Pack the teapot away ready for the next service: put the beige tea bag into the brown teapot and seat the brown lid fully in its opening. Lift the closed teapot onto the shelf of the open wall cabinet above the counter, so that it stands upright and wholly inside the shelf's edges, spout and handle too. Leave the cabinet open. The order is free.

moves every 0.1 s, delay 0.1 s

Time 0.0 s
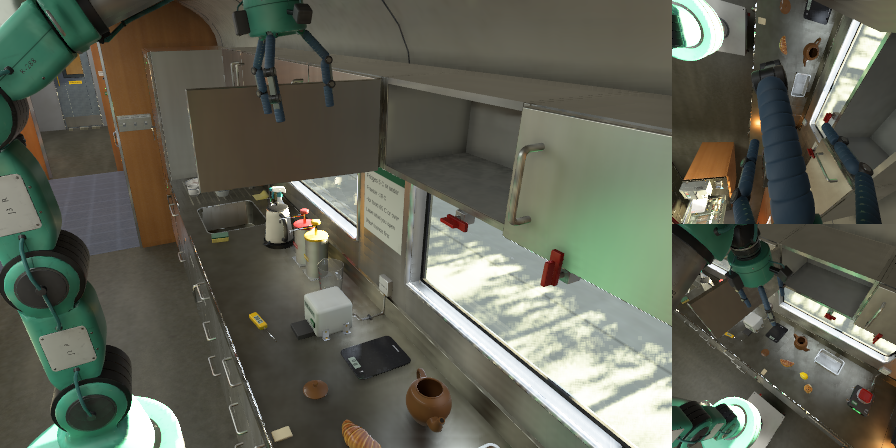C524 R478538458514599498520499598128e366528416

hold
R500501500
R500504500e500505500
R500509500e500510500
R500514500e500515500
R500518500e500518500
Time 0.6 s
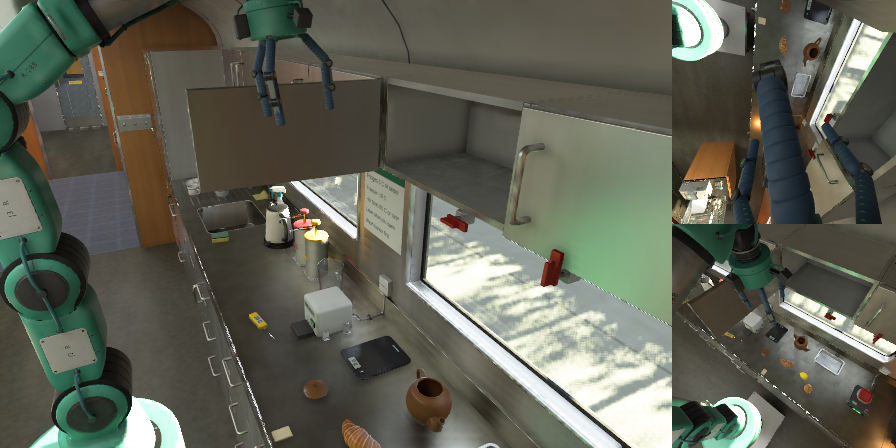C524 R478540458514599498520499598128e366530416

R500522500e499521500
R500526500e498522499
R500525500e498522499
R499521500e499521500
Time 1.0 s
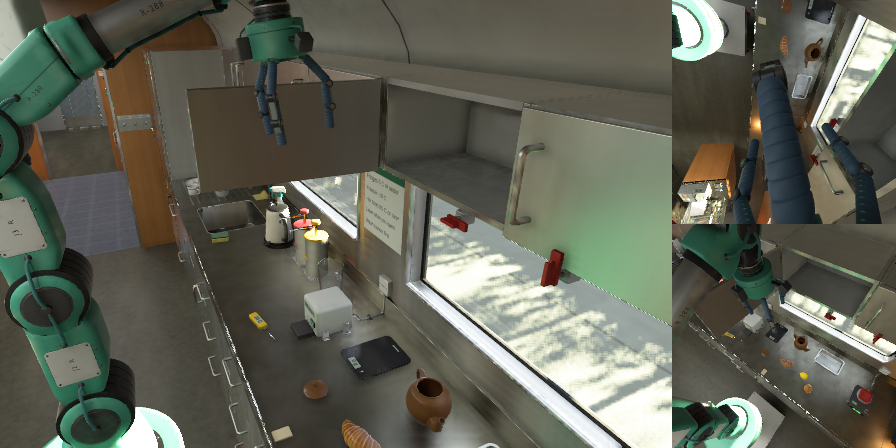C524 R478550458514599498520499598128e365538416

R500519500e500521500
R500521500e500521500
R500522500e500521500
R500520500e500521500
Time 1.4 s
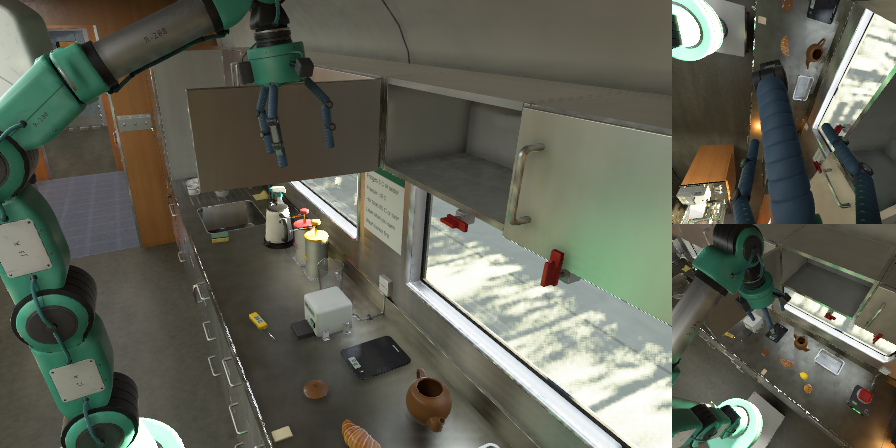C524 R478559458514599498520499598128e365547415

R500520500e500521500
R500520500e500521500
R500521500e500521500
R500520500e500521500
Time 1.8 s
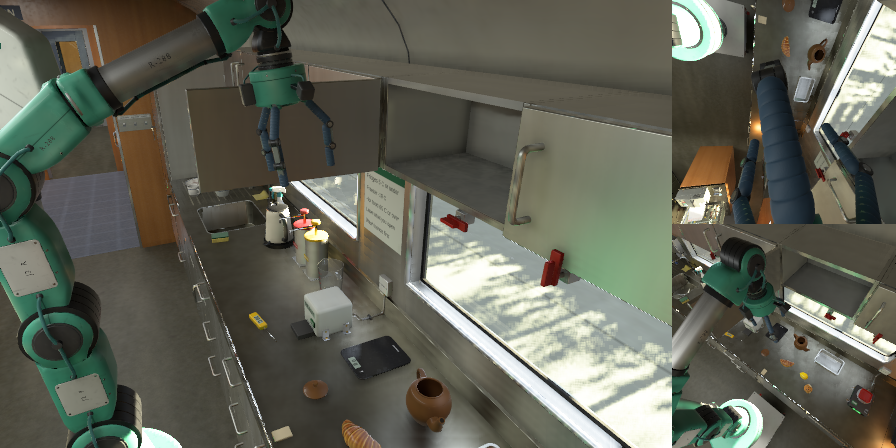C524 R478568458514599498520499598128e365556415

R500520499e500521500
R500520499e500521500
R500520500e500521500
R500520501e500521500
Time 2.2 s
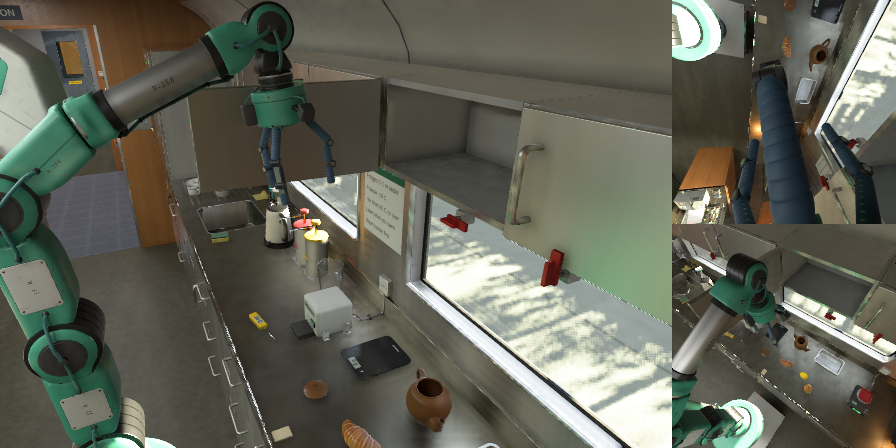C524 R478577458514599498520499598128e365565415

R500521500e500521500
R500520500e500521500
R500521500e500521500
R500521500e500521500
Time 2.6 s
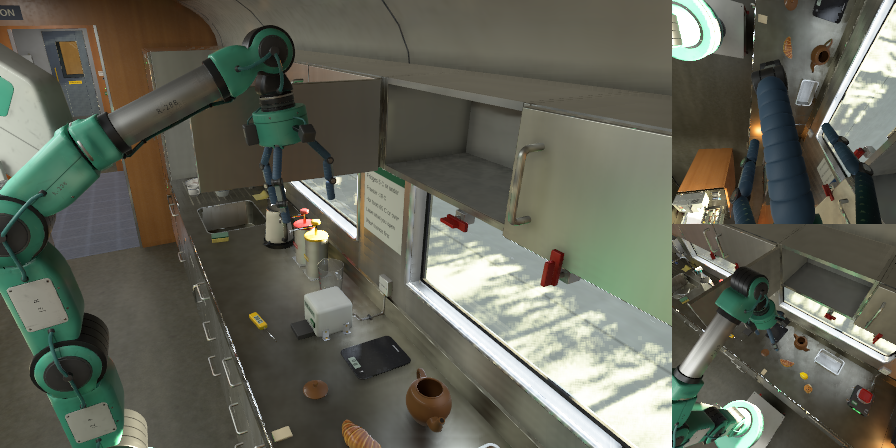C524 R478585458514599498520499598128e365574415

R500520500e500521500
R500519500e500521500
R500520500e500521500
R500519500e501521500
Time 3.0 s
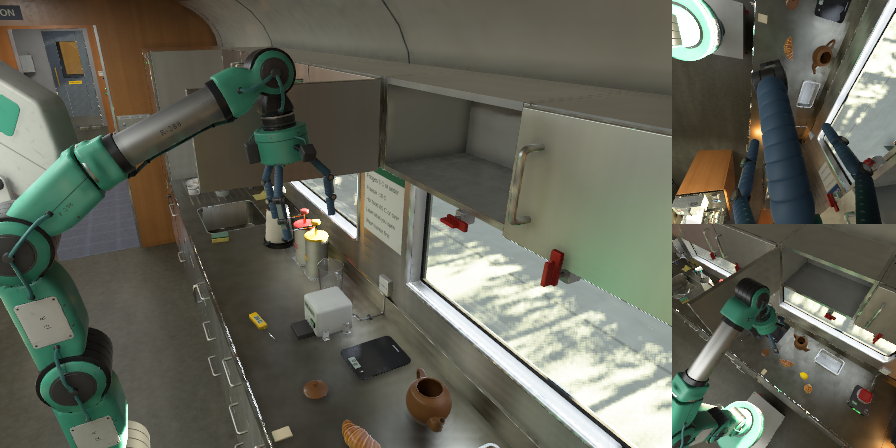C524 R478595458514599498520499598128e365583416

R500515500e502521501
R500511500e503516501
Re501509501
hold
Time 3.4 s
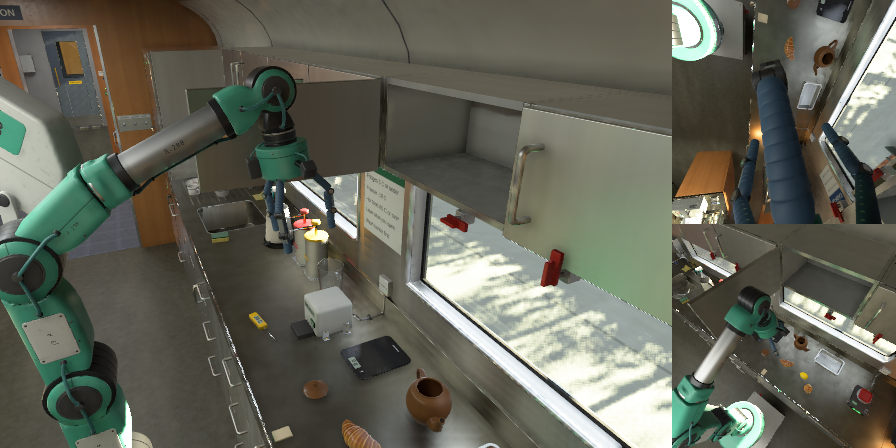C524 R478601458514599498520499598128e366591416

hold
R500502500
hold
hold
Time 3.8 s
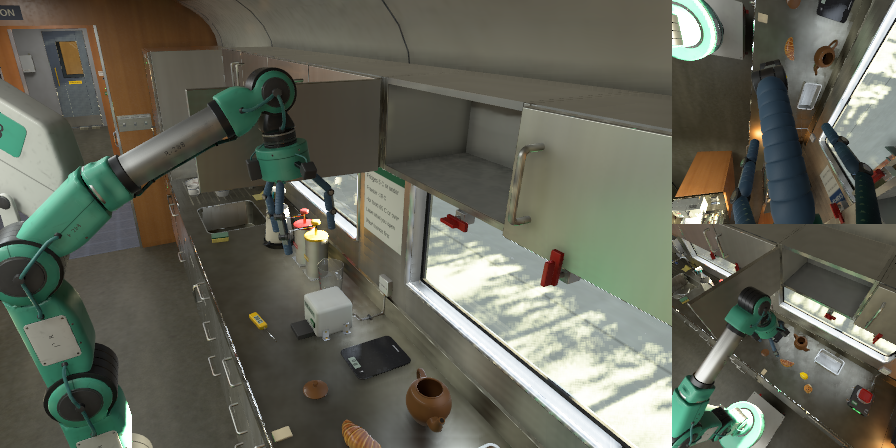C524 R478602458514599498520499598128e366592416

R500510499501504498500
R501522499501508497495
R500535498502512495500
R502544499504514494492
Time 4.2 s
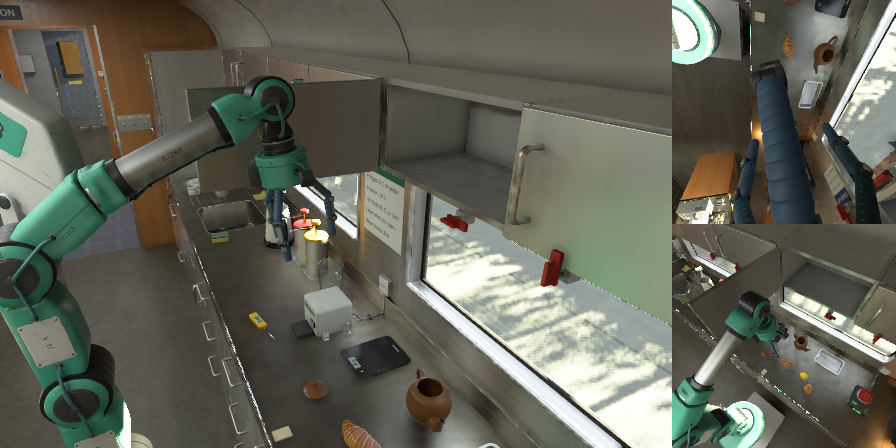C524 R478606458516599498526498597128e363592414

R501549499505516493500
R501550500506517493488
R500552502507517494500
R499551501507517495496
